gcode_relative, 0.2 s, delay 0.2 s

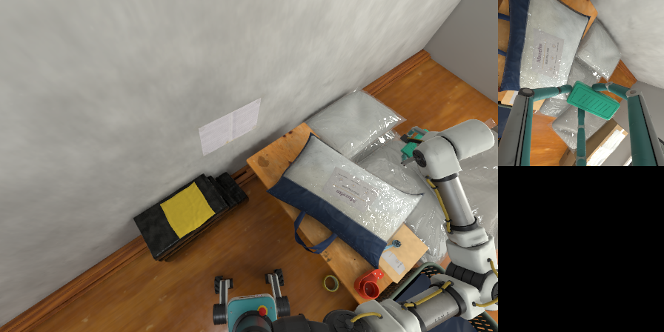R 600 -619 918, 35 -29 -89, 50 -75 44, 48, tips 0 -27 198, 27 17 199, -28 17 199. Base. Head -6 66. Camera 279 -15 1642, 40 -4 -91, -10 -99 0

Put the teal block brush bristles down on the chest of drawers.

G91 G1 X-0.1 Y-0.6 Z-0.4 A0.0 B0.0 C0.0 S32.9
M100 (base) -46.7 -24.6 -7.0
